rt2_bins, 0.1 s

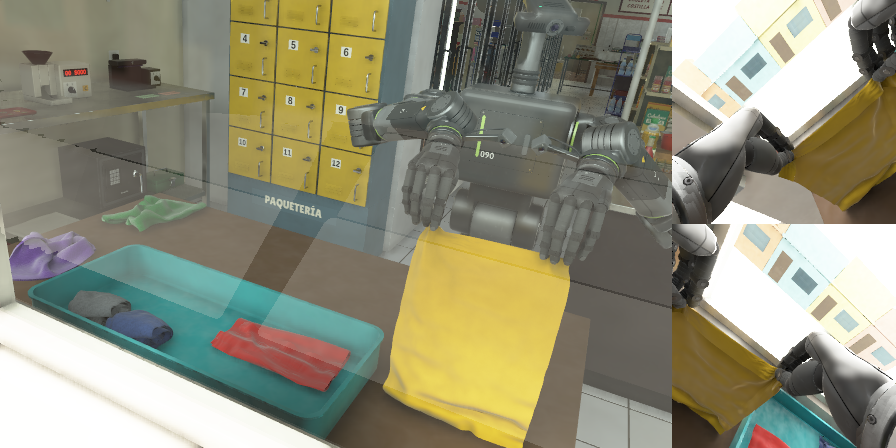R 683 8 1149, 37 6 -93, 91 15 38, 0, tips 19 47 122, 19 58 126, 5 47 122, -13 47 122, -27 49 109. L 683 191 1148, 37 -6 -93, -92 15 -37, 0, tips 15 -37 124, 21 -50 125, 5 -47 126, -12 -47 122, -28 -49 110. Base. Camera 1489 221 1463, -83 -40 -38, -46 88 9

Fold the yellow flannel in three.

0 121 128 119 128 131 128 255 128 128 128 128 128 128 128 128 128 128 128 128 128 128 128 121 128 119 129 130 128 255 128 128 128 128 128 128 128 128 128 128 128 128 128 128 128 128 128 128
